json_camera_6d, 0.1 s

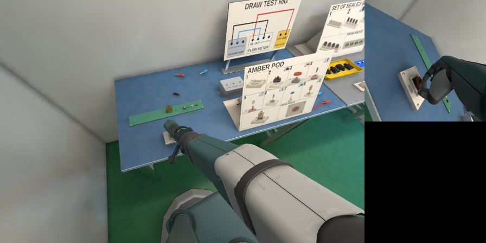R -38 52 651, 8 28 96, -63 -73 26, 0, tips 18 35 107, 19 53 108, 7 44 69. Base. Head 64 60. Camera 625, 0 -49 -87
{"arm": {"position": [-0.038, 0.052, 0.651], "rotation": [-0.772, 0.625, -0.115, -0.630, -0.731, 0.263], "gripper": 0.000, "thumb": [0.018, 0.035, 0.107], "index": [0.019, 0.053, 0.108], "middle": [0.007, 0.044, 0.069]}, "base": [0.000, 0.000, 0.000], "head": [1.115, 1.055]}

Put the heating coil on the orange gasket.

{"arm": {"position": [-0.038, 0.052, 0.651], "rotation": [-0.773, 0.624, -0.112, -0.629, -0.731, 0.264], "gripper": 0.003, "thumb": [0.018, 0.031, 0.107], "index": [0.019, 0.057, 0.108], "middle": [0.007, 0.044, 0.068]}, "base": [0.000, 0.000, 0.000], "head": [1.113, 1.054]}
